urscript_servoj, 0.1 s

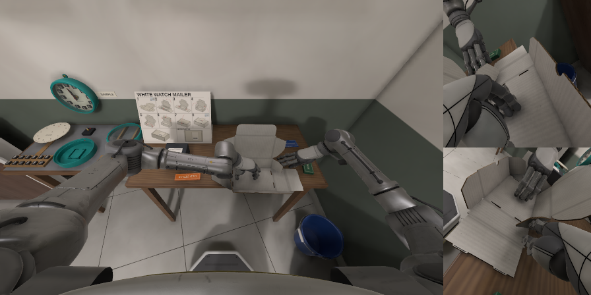R joints 20 50 -16 89 85 -82 -68, 561 -407 821, 0 -5 -100, 12 99 -5, 40, tips 30 104 101, 27 155 105, 5 166 110, -19 156 105. L joints 59 25 -87 101 50 -40 14, 508 -124 818, 1 -1 -100, -14 99 -1, 71, tips 11 -7 134, 25 -94 135, 6 -94 135, -11 -94 131. Torso joints 782. Base. Head 0 49. Camera 131 -2 1478, 66 0 -75, 0 -100 0
servoj([0.3568, 0.8761, -0.2855, 1.5581, 1.4800, -1.4392, -1.1852]) # right
rq_move(158) # right
set_thumb([0.030, 0.104, 0.101]) # right
set_index([0.027, 0.155, 0.105]) # right
set_middle([0.005, 0.166, 0.110]) # right
set_ring([-0.019, 0.156, 0.105]) # right
servoj([1.0325, 0.4304, -1.5115, 1.7573, 0.8745, -0.7025, 0.2487]) # left
rq_move(81) # left
set_thumb([0.011, -0.007, 0.134]) # left
set_index([0.025, -0.094, 0.135]) # left
set_middle([0.006, -0.094, 0.135]) # left
set_ring([-0.011, -0.094, 0.131]) # left
set_torso([0.782])
set_base([0.000, 0.000, 0.0000])
set_head([0.0004, 0.8497])

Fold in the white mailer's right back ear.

servoj([0.2663, 0.8901, -0.2438, 1.6886, 1.5019, -1.4089, -1.1102]) # right
rq_move(157) # right
set_thumb([0.030, 0.105, 0.101]) # right
set_index([0.029, 0.154, 0.105]) # right
set_ring([-0.019, 0.157, 0.106]) # right
servoj([1.0197, 0.4289, -1.5154, 1.7414, 0.8741, -0.6853, 0.2394]) # left
rq_move(119) # left
set_thumb([0.012, -0.015, 0.134]) # left
set_index([0.025, -0.093, 0.135]) # left
set_middle([0.006, -0.093, 0.136]) # left
set_ring([-0.012, -0.095, 0.131]) # left
